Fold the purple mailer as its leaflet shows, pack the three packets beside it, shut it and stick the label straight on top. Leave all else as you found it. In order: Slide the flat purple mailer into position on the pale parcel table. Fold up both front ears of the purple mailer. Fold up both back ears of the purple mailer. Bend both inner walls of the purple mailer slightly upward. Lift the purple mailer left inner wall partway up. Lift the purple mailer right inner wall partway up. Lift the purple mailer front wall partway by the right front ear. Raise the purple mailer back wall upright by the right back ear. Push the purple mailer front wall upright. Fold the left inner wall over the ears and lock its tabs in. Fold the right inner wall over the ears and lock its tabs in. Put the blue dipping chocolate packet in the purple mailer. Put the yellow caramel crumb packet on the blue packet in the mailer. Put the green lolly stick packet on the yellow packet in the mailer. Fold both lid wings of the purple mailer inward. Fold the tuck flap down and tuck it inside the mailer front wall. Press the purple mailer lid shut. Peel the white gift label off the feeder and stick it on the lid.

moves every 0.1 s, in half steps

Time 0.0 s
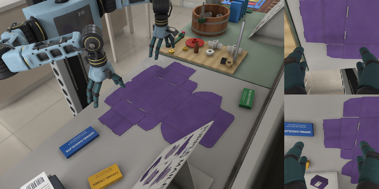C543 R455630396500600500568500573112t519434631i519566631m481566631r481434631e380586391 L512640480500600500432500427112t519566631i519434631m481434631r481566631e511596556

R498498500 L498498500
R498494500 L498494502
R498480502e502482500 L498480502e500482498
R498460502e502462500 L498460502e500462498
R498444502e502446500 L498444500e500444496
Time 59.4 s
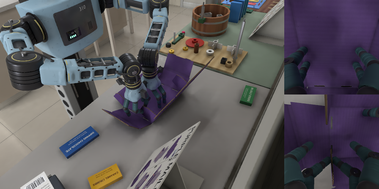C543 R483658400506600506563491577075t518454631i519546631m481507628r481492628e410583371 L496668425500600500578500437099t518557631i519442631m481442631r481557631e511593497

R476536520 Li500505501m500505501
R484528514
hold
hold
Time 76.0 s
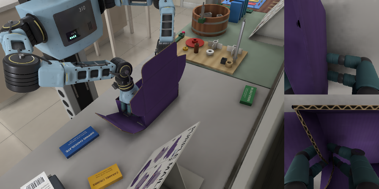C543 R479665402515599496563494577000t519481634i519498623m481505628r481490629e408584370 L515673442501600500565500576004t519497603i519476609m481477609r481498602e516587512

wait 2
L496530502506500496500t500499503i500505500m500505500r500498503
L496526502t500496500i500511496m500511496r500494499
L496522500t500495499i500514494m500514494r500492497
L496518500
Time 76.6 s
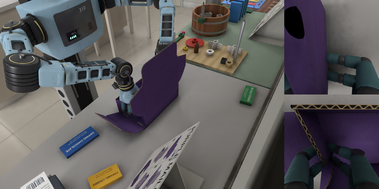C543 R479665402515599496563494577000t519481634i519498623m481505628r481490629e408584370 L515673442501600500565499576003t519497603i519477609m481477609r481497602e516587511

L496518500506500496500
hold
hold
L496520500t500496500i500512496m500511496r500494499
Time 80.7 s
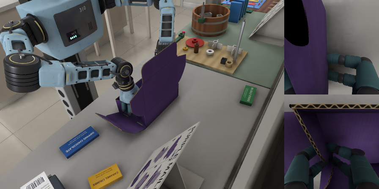C543 R479665402515599496563494577000t519481634i519497623m481505628r481490629e408584370 L515673442501600501565498576003t518497604i519478609m481478609r481498602e516587511

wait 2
L496522500t501496499i500510497m500509497r500494499
L496524500t501497500i500507498m500506498r500496500
L494528500t500498501i500505499m500504499r500497501
L494532500t499499501i500503500m500503500r500498502
L494534500t499499502i500502501m500502501r500499503
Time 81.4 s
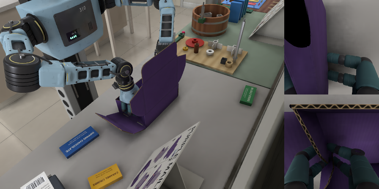C543 R479665402515599496563494577000t519481634i519497623m481505628r481490629e408584370 L515673442502600501565498576004t518498605i519478608m481478609r481498603e516587511

L494536500i500501501m500501501
Lt500499502i500500502r500499503
L496536500m500500502r500500504
Lt499499502
Lm500499503
Li500499503
hold
L496528500t500500501i500500501m500499501r500500502
L496516500504500500500t501500500i500501500m500501500r500501500
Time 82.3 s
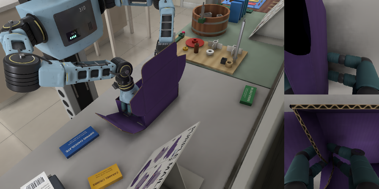C543 R479665402515599496563494577000t519481634i519497623m481505628r481490629e409584370 L515674442502600501565499576004t519498605i519478608m481478608r481499602e516587511

L496504502502500500500t500502500i500498500m500498500r500502500
L496492502500500502500t500504501i500497502m500497502r500504501
L496486504498500502500t500504501i500497503r500504502
L498486504m500498502
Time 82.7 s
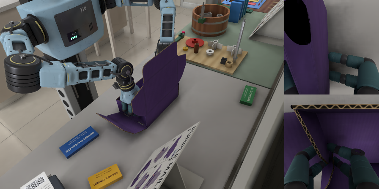C543 R479665402515599496563494577000t519481634i519497623m481505628r481490629e408584370 L515673442500600500565500576009t520501605i519476608m481476609r481502601e516587513

L498488504t500502500m500499501
L498492504
L498494504t500500499m500499500
L500496504
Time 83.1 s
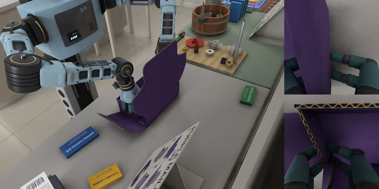C543 R480664403515599496563493577000t519482634i519497623m481506628r481491629e408584370 L515672443500600499565501576014t520504606i519474611m481474610r481505603e517586514

L500498504
Lt500499499i500501499m500501500
Lr500499499
hold
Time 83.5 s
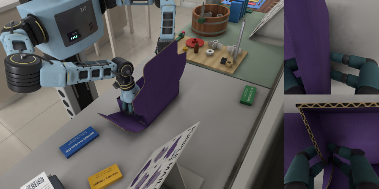C543 R480664403515599496563493577000t519482634i519497623m481506628r481491629e408584370 L515671443500600500565500576014t520504606i519474611m481474610r481505603e517586514

Li500501499
Lr500498499
Lt500509501i500495505m500494505r500510502
L496500498t500516501i500490509m500490507r500517504
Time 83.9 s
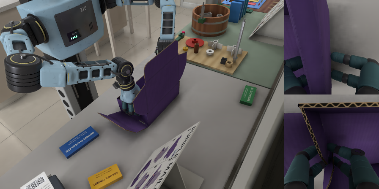C543 R480664403515599497563493578000t519482634i519498623m481506628r481491629e408584370 L515671443500600500565500576021t520509606i519471613m481472613r481509604e517586514

L494500496500498500500t499517502i500488509m500492506r500520505
L490500494t499510502i500491506r500512503
L490500494i500494504r500504502
L488502494502498500500t500501501i500494503
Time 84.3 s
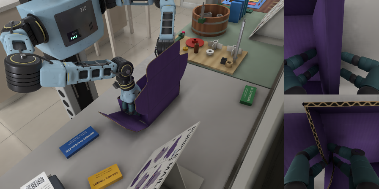C543 R480664403515599496563493578000t519482634i519498623m481506629r481492629e409584370 L514671442500600499564501577041t519522608i519464619m481466617r481523608e516586513

L490504494i500495502r500499501
L492504496m500499501
Li500495501
L496504498500500498500
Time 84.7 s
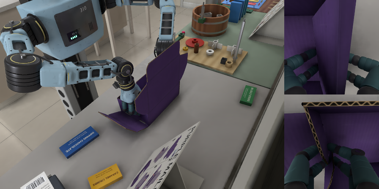C543 R480664403515599496563493578000t519482634i519498623m481506629r481492629e409584370 L513671442499600500564500577042t519522609i519464620m481465618r481522609e516586512

Li500496500
hold
Li500496500
Li500497500
Lt500495500i500506495r500495500
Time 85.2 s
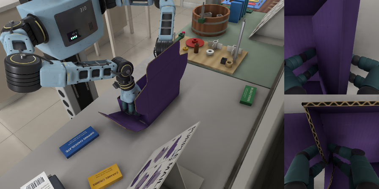C543 R480664403515599496563493578000t519482634i519498623m481506629r481492629e409584370 L513671442500600500564500577043t519522609i519463619m481465618r481522609e516586512

L498498502i500508494
L498494502t500495500i500508494r500495500
L498490504t500500499i500501500m500503499r500499499
Lt500499499i500502501m500506499r500497498
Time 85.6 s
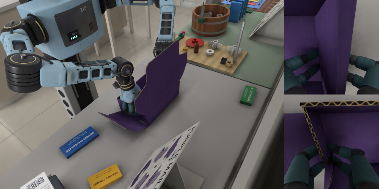C543 R480664403515599496563493578000t519482634i519498623m481506629r481492629e408584370 L513670442500600500564500577033t519518609i519468615m481466617r481518609e516586512

hold
Lt500498499i500505499m500505498r500497498
L498498500
hold
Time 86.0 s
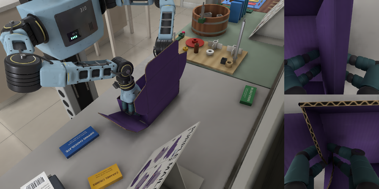C543 R480664403515599496563493578000t519482634i519498623m481506629r481492629e408584370 L513670442500600500564500577030t519517608i519471615m481471616r481517608e516585513

Lm500502499r500497499
L498500500i500502499
hold
Lm500501499
L498500500
hold
L498502500
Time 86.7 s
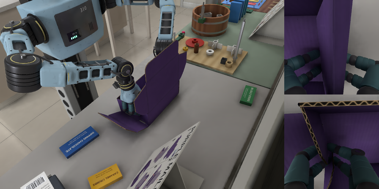C543 R480664403515599496563493578000t519482634i519498623m481506629r481492629e409584370 L513670442500600500564500577029t519517608i519472615m481472615r481517608e516586513

hold
hold
hold
L496500502
hold
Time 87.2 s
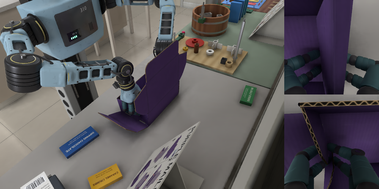C543 R480664403515599496563493578000t519482634i519498623m481506629r481492629e409584370 L512671442500600500564500577029t519517608i519472615m481472615r481517608e516586513

hold
hold
hold
Lt500498499i500504498m500504499r500495497
L498500500500498500500t500497499i500506498m500505499
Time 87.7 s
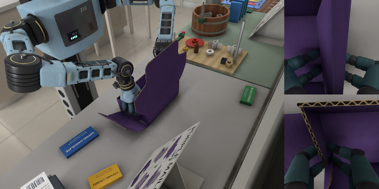C543 R480664403515599496563493578000t519482634i519498623m481506629r481492629e408584370 L512671442500600500564500577027t519516607i519473615m481474614r481516608e516586513

Li500506497m500505498r500494497
Lt500497499i500505497m500504497
L496500500m500504497r500495498
L496502500i500503498m500503497
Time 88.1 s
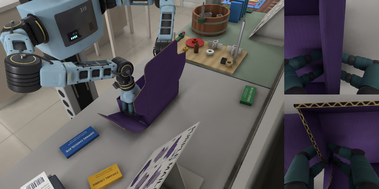C543 R480664403515599496563493578000t519482634i519498623m481506629r481491629e408584370 L512671442500600500563500578020t519513607i519477612m481478612r481513607e516586513

L496502500500498500500t500498500r500495498
Lt500496500i500503497m500503497r500493498
L496500500t500494499i500503496m500503496r500492497
L496500500t500494499m500503496r500492497
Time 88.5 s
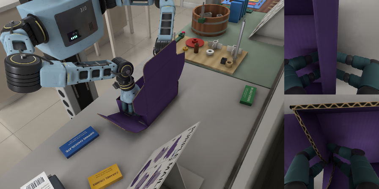C543 R480665403515599496563494577000t519482634i519498623m481506629r481491629e408584370 L512671442500600500562500578014t519509607i519479610m481480609r481510607e516586513

Lt500495499i500502498r500493497
Lt500496499i500502499m500502498r500493497
Lt500496499
Lm500502499r500494497
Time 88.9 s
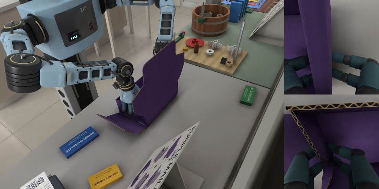C543 R480665402515599496563494577000t519481634i519498623m481506628r481491629e408584370 L512671443500600500562500578010t519506606i519480609m481481608r481507606e516586513

hold
Lt500498498
Lt500498498m500501500
Ri500500501 Lr500495496
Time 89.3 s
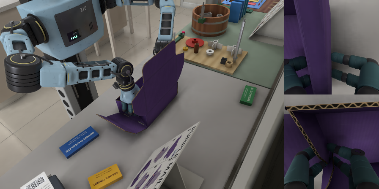C543 R480665402515599496563494577000t519481634i519497623m481506628r481491629e408584370 L512671443500600500562500578009t519505606i519480609m481481608r481506606e516586513

Ri500499500m500493497r500508497 L496500498m500500501r500496497
L496500500498498500500m500499501
R500502502i500498500 L496502500498498502500t500499499i500500499
R498502500 L498504502
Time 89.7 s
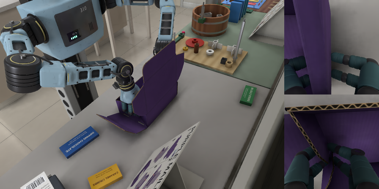C543 R480665402515599496563494577001t519481634i519498624m481506629r481490629e408584370 L512672443499600499562501579009t519505606i519480609m481480609r481505606e516586514

R496502498 L498506500r500497498
R494502494 L498508500e500498494
R492502492e496494498 L498512500t500499500
R492502492e496494498 L496518500
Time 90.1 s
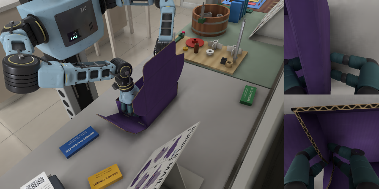C543 R479664401515599496563493577000t519482634i519499624m481506629r481491629e407584369 L512673443499600498561502579008t519504605i519480608m481480609r481504605e516586513

R494502494e496494498 L496524500502500498500
R496504496e500502500 L496528500i500500501r500499500
L498528500504500498500t500502502i500501499m500501498r500502503
L498532500m500500499
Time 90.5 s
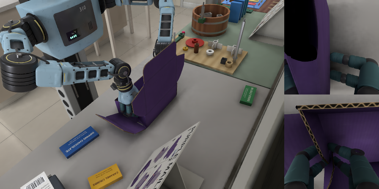C543 R478664401515599496563493578000t519482634i519499624m481506629r481491629e407583369 L512674442499600498561502579008t519505606i519480607m481481607r481504604e516586512

L498532502506500498500
L498530502t500499500i500502500m500501500r500499502
hold
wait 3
R502502498 L502502498500500500500
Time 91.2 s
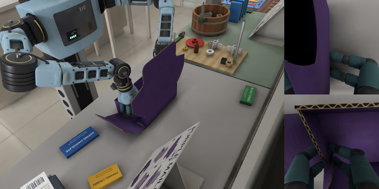C543 R478664401515599496563493577000t519482634i519499624m481506629r481491629e407583369 L512674442499600498561502579008t519504607i519481607m481480607r481504607e516587512

hold
R502502500500500500500
Lt500499500m500502499r500498499
Li500502499
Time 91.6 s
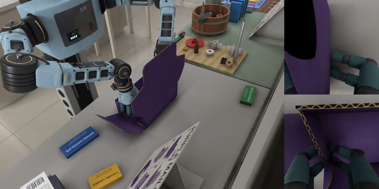C543 R478664400515599496563493577000t519482634i519499624m481506629r481491629e406583369 L512674442498600497561503579008t519505607i519481607m481480607r481504607e516587513

hold
R500504502 L498516506506500496500t500499500
R502506504 L496532510508500494500
R502506504500498500500 L496536510510500494500
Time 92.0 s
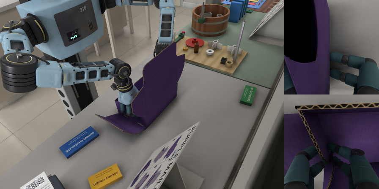C543 R478664401515599496563494577000t519482634i519499624m481506629r481491629e407583369 L512674442499600498561502579007t519504607i519481607m481481607r481503607e516586512

Lm500502500
Li500503500
L498534508
hold
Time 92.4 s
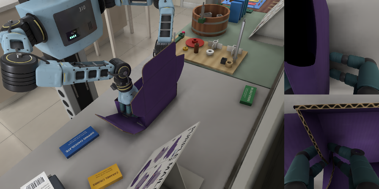C543 R478664401515599496563494578000t519482634i519498624m481506629r481491629e407583369 L512674442499600498561502579007t519503607i519480606m481480607r481503607e516587512

hold
L498528508t500499500i500504500m500504500r500498499
L500520506t500496497i500509496m500509496r500494495
L500514506506500496500t500494494i500514492m500514492r500490491
L500508504t500494495i500514492r500490491
hold
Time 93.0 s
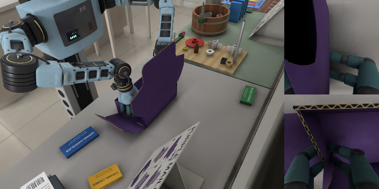C543 R478665401515599496563494578000t519482634i519498624m481506629r481491629e407583369 L512674442499600499561502579004t519502606i519481607m481481607r481501606e516587512

L500506504
hold
L498508504
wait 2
L498512504t500496496i500512493m500511493r500492493
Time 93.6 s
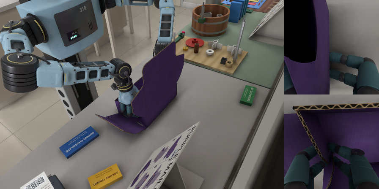C543 R478664401515599496563494578000t519482634i519498624m481506629r481491629e407583369 L512674442500600499561501579004t519501606i519482607m481482607r481501606e516586512

L500516504t500497498i500510495m500509495r500494495
L500522504t500498498i500508496m500507496r500495496
L500526504506500496500t500499499i500506497m500506497r500497497
L500530504i500505498m500505498
L500534504t500500499m500504498r500498498
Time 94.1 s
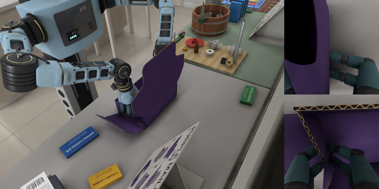C543 R478664401515599496563494578000t519482634i519499624m481506629r481491629e407583369 L512674442500600499561501579004t519502607i519481607m481481607r481502607e516587512

Li500504499
L500534504t500500501m500503499r500498499
Lr500499499
hold
Li500503500m500503500
hold
L498526506t500499499i500504499m500504499r500498499
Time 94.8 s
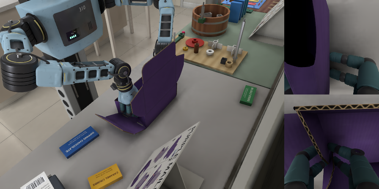C543 R478664401515599496563494578000t519482634i519499624m481506629r481491629e407583369 L512674442499600498561502579005t519503607i519481606m481481607r481502606e516587512

L498512506510500494500
L496502506512500494500
L496496506514502492500
L496494506514502488500i500505498r500497498
